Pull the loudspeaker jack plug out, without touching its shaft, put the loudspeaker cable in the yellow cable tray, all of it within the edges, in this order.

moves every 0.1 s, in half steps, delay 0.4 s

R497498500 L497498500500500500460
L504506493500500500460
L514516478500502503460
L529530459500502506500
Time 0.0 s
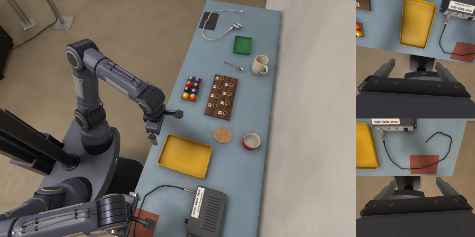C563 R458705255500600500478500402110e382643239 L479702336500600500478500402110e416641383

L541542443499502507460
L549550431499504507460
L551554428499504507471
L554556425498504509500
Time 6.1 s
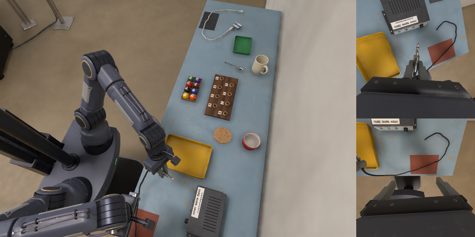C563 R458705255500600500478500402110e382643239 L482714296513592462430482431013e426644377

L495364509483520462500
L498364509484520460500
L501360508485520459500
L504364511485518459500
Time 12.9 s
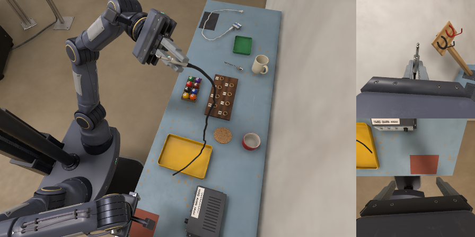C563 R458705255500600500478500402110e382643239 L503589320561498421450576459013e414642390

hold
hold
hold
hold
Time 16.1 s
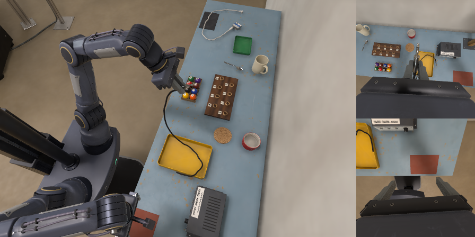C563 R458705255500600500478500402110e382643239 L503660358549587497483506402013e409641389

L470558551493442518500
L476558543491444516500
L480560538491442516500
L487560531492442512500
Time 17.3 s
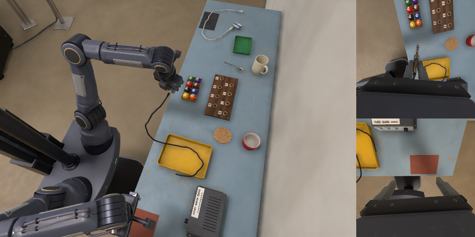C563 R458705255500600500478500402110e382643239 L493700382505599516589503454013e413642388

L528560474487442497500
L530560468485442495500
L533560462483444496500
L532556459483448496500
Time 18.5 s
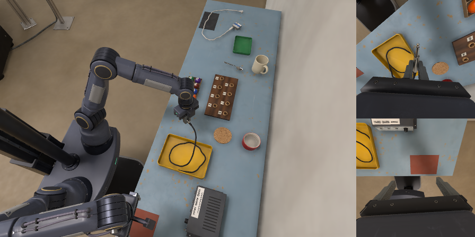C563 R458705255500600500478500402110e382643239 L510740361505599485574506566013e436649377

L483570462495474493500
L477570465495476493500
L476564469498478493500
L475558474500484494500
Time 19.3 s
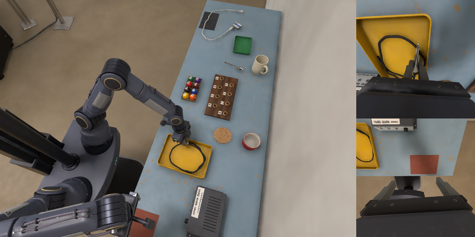C563 R458705255500600500478500402110e382643239 L506769345520596480543510590013e444653368

hold
hold
L499498502500500500522
hold
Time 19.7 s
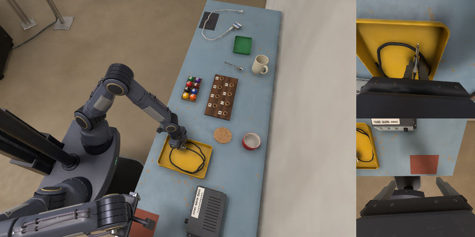C563 R458705255500600500478500402110e382643239 L503775343523596482538509592013e446655365

hold
hold
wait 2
L497496500
L493478505
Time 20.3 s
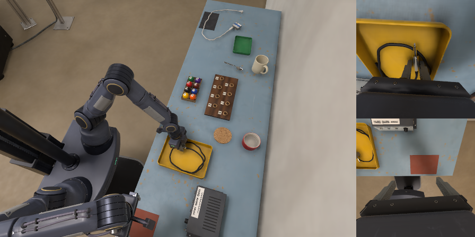C563 R458705255500600500478500402110e382643239 L503775343523596481538509592034e446654365

L488454508
L481426513
L477406515
L475394513e416456515
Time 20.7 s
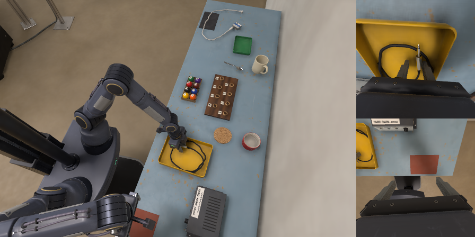C563 R458705255500600500478500402110e382643239 L503773343523596482538509592035e445653365

L477394509e418462516
L478394507
L482404506
L486422504500500500500
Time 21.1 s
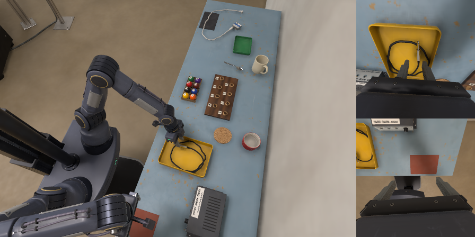C563 R458705255500600500478500402110e382643239 L499755346523595481538509592035e430645368

L489446504
L493472502
hold
hold
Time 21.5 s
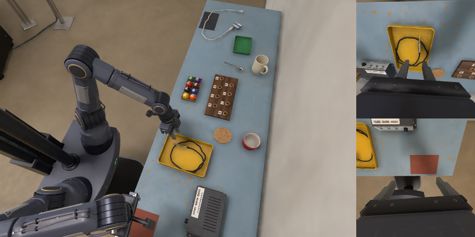C563 R458705255500600500478500402110e382643239 L495736347523595481538509592035e416640375

hold
hold
hold
hold
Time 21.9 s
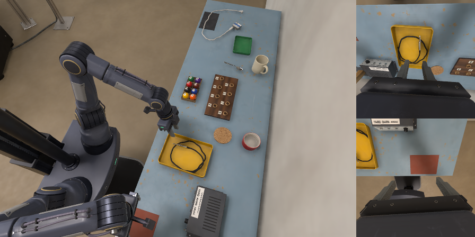C563 R458705255500600500478500402110e382643239 L494732347523595481538509592035e414639377

hold
hold
hold
hold
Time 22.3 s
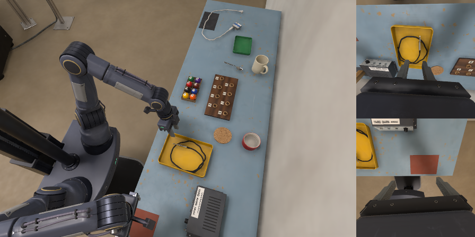C563 R458705255500600500478500402110e382643239 L494732347523595481538509592035e414639377

hold
hold
hold
hold
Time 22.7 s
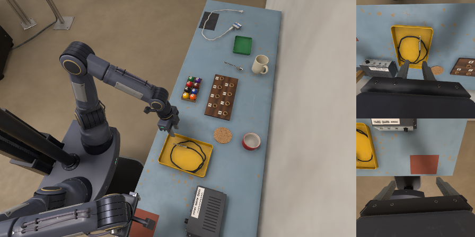C563 R458705255500600500478500402110e382643239 L494732347523595481538509592035e414639376

done
